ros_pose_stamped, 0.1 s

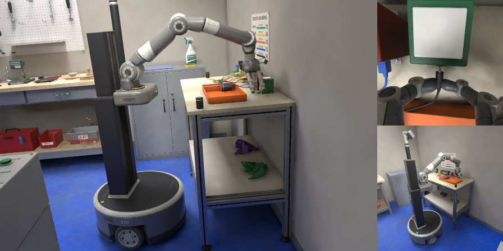R 760 90 899, 9 8 -99, 20 -98 -6, 6, tips 0 -17 158, 30 126 155, 0 12 160, -30 126 155. Base. Camera 694 -1805 1274, -17 94 -30, 99 15 -8
pose: {position: {x: 0.7598, y: 0.0900, z: 0.8990}, orientation: {x: -0.993, y: -0.101, z: -0.049, w: 0.036}}
gripper: {position: 0.0059}
thumb: {thumb_x: 0.0000, thumb_y: -0.0170, thumb_z: 0.1578}
index: {index_x: 0.0303, index_y: 0.1260, index_z: 0.1552}
middle: {middle_x: 0.0000, middle_y: 0.0122, middle_z: 0.1601}
ring: {ring_x: -0.0303, ring_y: 0.1262, ring_z: 0.1555}
base: {forward: 0.0000, left: 0.0000, turn_left: 0.000}

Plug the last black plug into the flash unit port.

pose: {position: {x: 0.7672, y: 0.0917, z: 0.8986}, orientation: {x: -0.993, y: -0.101, z: -0.051, w: 0.035}}
gripper: {position: 0.0000}
thumb: {thumb_x: 0.0000, thumb_y: 0.0008, thumb_z: 0.1465}
index: {index_x: 0.0303, index_y: 0.1257, index_z: 0.1560}
middle: {middle_x: 0.0000, middle_y: -0.0165, middle_z: 0.1397}
